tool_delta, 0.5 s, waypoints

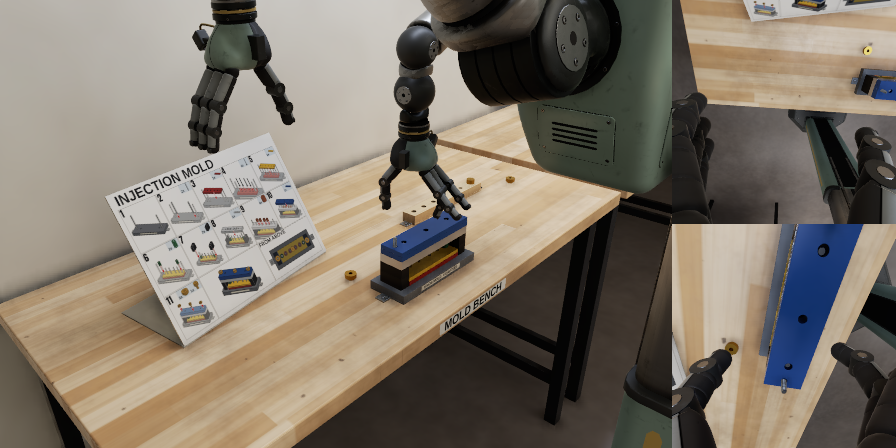R 137 494 1054, 1 100 -2, 88 -2 -48, 91, tips 0 -58 145, 23 103 129, 0 51 147, -23 99 132. L -139 243 813, 0 100 0, 73 0 69, 126, tips 0 76 145, 23 -74 147, 0 -74 147, -23 -74 147. Base. Camera 655, -2 45 89, 100 4 0

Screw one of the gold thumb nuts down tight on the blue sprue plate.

R481469504500501457466t500514500i500499500m500478500r500504497 L500501500500500500500 B500500500
